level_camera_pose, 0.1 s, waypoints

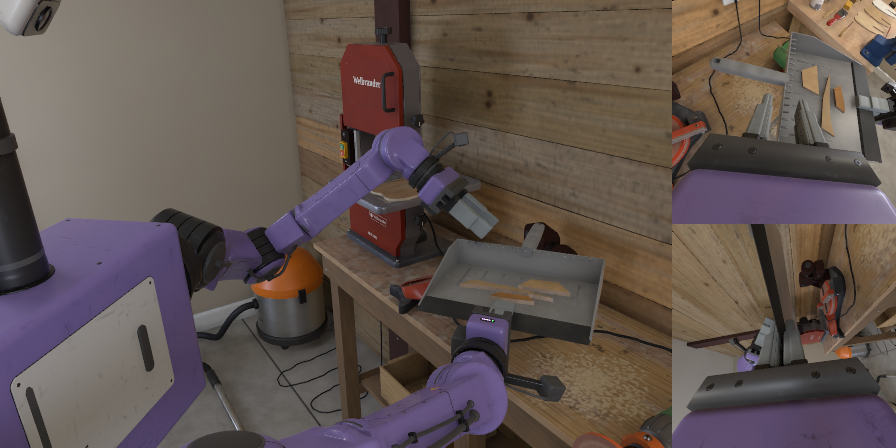R 216 443 720, 46 2 89, -2 100 -1, 8. L 236 381 915, 68 60 -42, -47 -9 -88, 34. Camera 714, -3 37 93, 100 7 0
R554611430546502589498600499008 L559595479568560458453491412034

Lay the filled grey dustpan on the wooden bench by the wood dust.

R554611430546500589499600501001 L559598479569560458454492412034
